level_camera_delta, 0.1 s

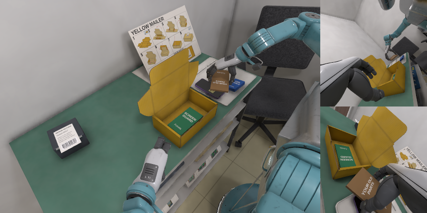R 236 553 661, -1 100 3, -96 -2 28, 71, tips 16 5 124, 21 91 126, 4 92 125. L -19 502 267, 17 77 62, -19 64 -74, 46, tips 15 -16 125, 22 -77 125, 4 -77 125. Base. Camera 1471, -4 73 68, 100 6 0

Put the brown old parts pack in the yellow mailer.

R455499462498529500486t500517500i500491501m500493499 L500500500500500500501t500501500i500500500m500499501
